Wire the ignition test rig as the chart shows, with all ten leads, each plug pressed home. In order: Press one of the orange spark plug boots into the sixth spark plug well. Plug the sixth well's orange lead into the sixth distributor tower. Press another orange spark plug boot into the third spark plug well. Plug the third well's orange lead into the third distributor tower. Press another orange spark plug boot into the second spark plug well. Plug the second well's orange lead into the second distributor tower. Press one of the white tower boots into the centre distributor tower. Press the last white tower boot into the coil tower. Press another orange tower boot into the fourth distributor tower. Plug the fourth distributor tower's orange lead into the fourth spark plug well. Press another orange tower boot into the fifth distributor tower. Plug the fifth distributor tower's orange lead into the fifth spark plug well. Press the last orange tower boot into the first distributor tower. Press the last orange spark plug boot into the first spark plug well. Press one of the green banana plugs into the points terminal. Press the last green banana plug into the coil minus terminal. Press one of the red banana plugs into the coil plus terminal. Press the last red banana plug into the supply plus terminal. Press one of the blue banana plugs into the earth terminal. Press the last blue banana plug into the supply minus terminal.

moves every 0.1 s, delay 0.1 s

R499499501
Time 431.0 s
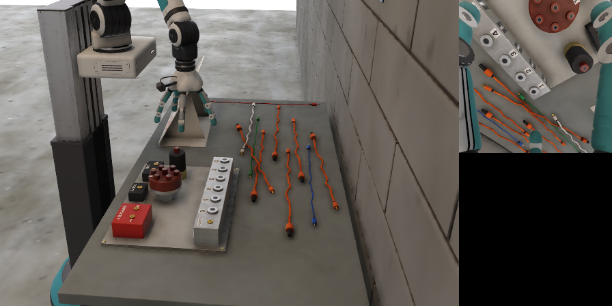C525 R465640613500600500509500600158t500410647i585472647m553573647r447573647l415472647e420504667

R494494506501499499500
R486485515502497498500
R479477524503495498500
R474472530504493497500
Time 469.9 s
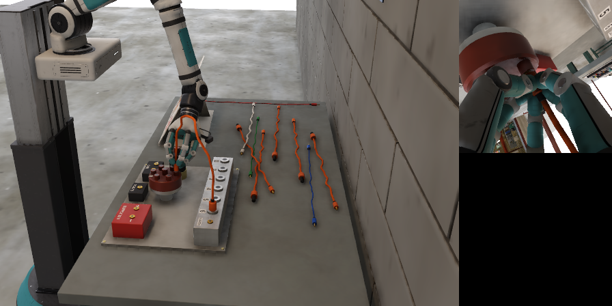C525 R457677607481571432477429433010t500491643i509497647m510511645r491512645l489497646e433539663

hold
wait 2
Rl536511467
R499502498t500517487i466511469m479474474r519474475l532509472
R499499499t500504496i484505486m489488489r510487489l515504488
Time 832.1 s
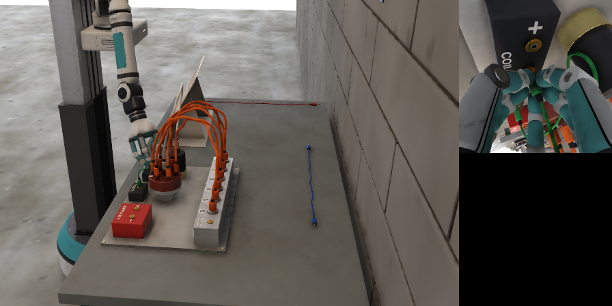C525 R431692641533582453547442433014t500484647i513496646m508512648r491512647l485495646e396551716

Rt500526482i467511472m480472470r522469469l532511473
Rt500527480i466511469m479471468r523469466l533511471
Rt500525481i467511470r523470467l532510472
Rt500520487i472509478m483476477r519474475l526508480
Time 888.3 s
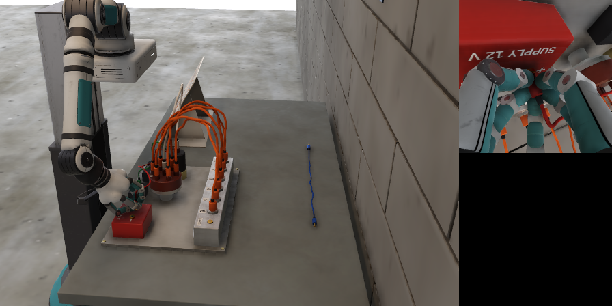C525 R430689568546576546551435556012t500483644i511498646m508510644r492511644l489498646e399562601

Rr520482481
R502504503t500503499i479509485m485483485r514485487l522509483
R501502502t500501500i492503496m494494496r506495497l508503496
R500499501t500499500i500501500m499500500r500500501l499500500
Ri501500500m500501500r500501500
R500499501t500499499r500500499
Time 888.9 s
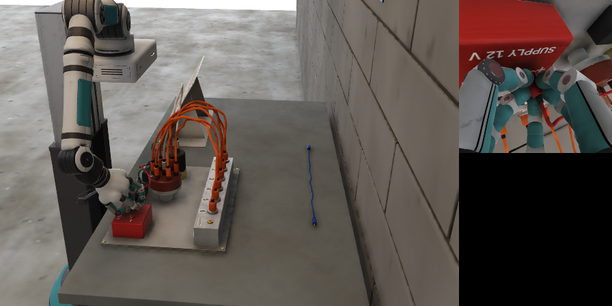C525 R430689568546576546551435556015t500482644i512497647m509511645r491511645l487497647e399561601

R498495499i500500499m500500499r500500499l500500499
R495490496t500497500i502500499m501501499r499502499l498499499
R492486493t500498500m501502499
R490483491t500499501
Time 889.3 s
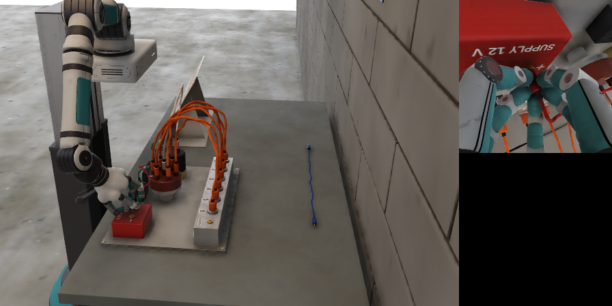C525 R429687566546576546551435556019t500480644i514497646m510512644r490513644l486497646e398559602

R487479488i502499500m501503501r499502501l498499500
R487477487t500499502i505497501m502504502r498503502l495498501
R491485492i506496501m502504502r498503502l494497501
Rt500498502m502503502r498503502
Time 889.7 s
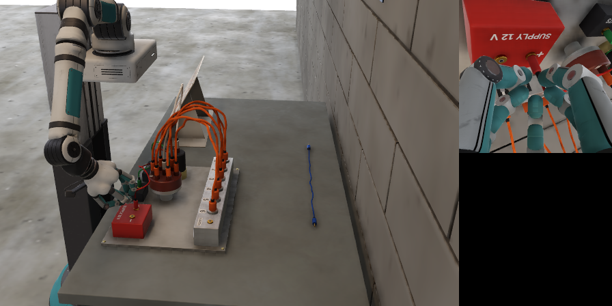C525 R424679561546576546552435556022t500480645i517496646m511515645r489515645l483496646e395557602

Rl497498500
hold
Rt500499500m501501500r499501500
hold
R499493500
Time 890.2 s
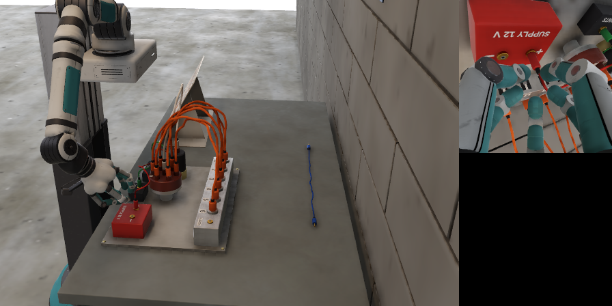C525 R423678561546576546551435556029t500477647i521493647m513518647r487518646l478493646e395557602

R497482497
R497470497498500500500
R499463501496500500500
R502460504495500500500
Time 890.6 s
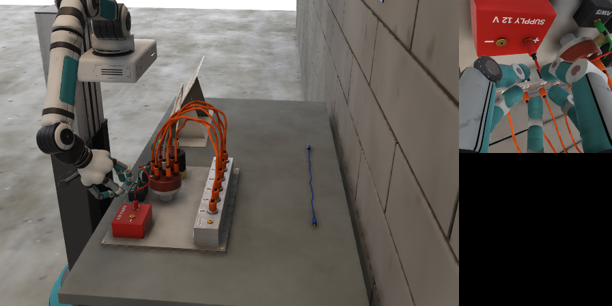C525 R422669560546577545552436557030t500477647i521493647m514518647r487518646l478493646e394552604

R503462505496499500500
R503472504498499500500
R502487502
R501497501500500500500
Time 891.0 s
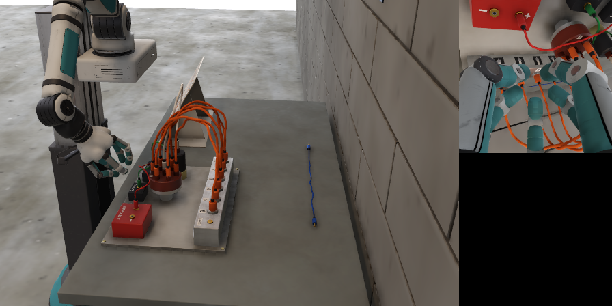C525 R423655561546579541551439560030t500477647i521493647m514518647r486518646l478493646e395537611

hold
R500499501
B502496500
B507486500
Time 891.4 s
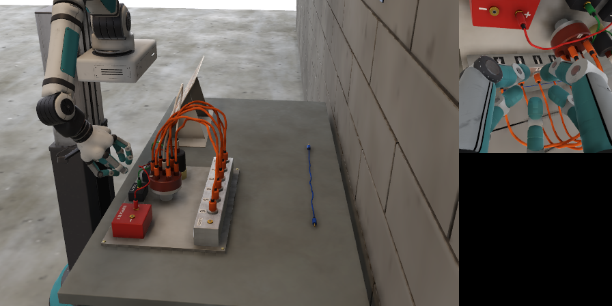C525 R423655561546579541551439560030t500477647i521493647m514518647r486518646l478493646e395537610

B514472500
B520460500
B523453499
B524453499
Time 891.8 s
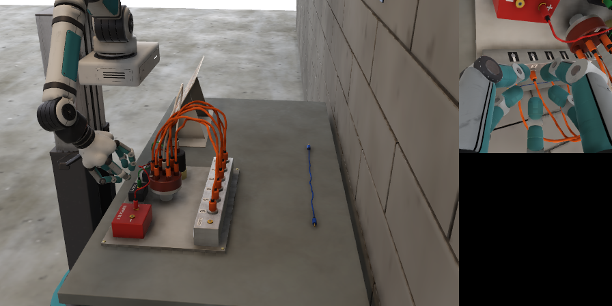C525 R430656544546579541551439560030t500477647i521493647m514518647r486518646l478493646e402538594

B521459500
B515470500
B508484500
hold
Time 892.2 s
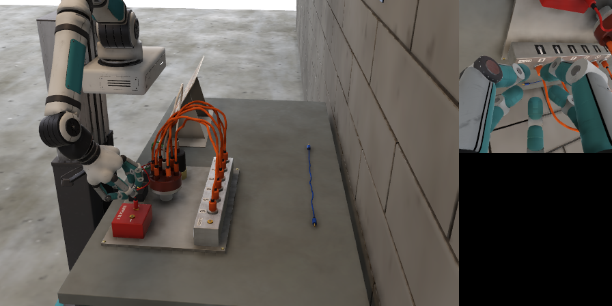C525 R436656529546579541551439560030t500477647i521493647m514518647r486518646l478493646e407537580

hold
hold
hold
hold
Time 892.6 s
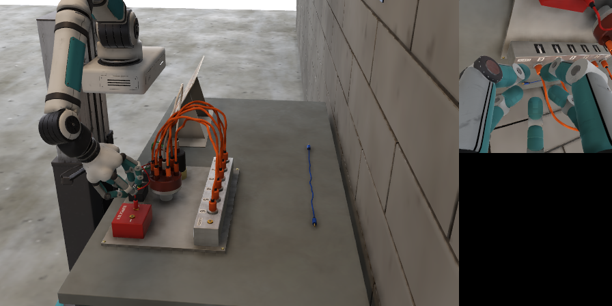C525 R435655531546579541551439560030t500477647i521493647m514518647r486518646l478493646e407537580

hold
hold
R503498501
R515497495498498501500
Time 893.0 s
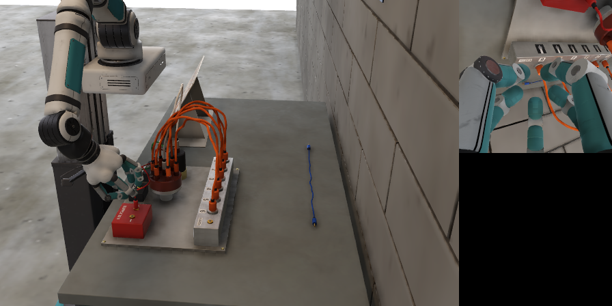C525 R435656530546579541551439560030t500477647i521493647m514518647r486518646l478493646e407537580

R530495488496497502500
R543493484495495503500
R549492484494495504500
R552492487493495504500
